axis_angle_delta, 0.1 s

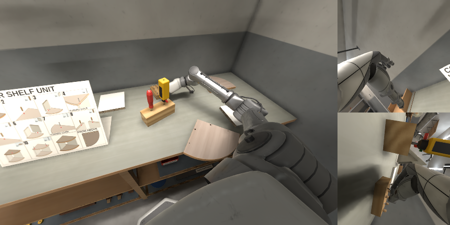R 704 -359 55, 84 31 -45, -32 95 3, 0, tips 19 44 123, 19 57 124, 7 47 72, -11 45 64. L 643 496 391, 69 32 -65, -68 -2 -73, 104, tips 9 10 133, 25 -112 135, 7 -113 135, -11 -113 131. Base. Head -33 45. Camera 123 -44 514, 59 -38 -71, -54 -84 0

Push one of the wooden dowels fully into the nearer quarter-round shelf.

right position: 0.0 0.0 -0.2; thumb: 0.1 0.4 -0.2; index: 0.1 -0.3 -0.2; middle: 0.0 0.0 0.0; ring: 0.0 0.0 0.0
left position: 0.0 0.0 0.0; rotation: 1.00 -0.01 -0.04 0.1; thumb: 0.0 0.0 0.0; middle: 0.0 0.0 0.0
base: 0.0 0.0 0.0
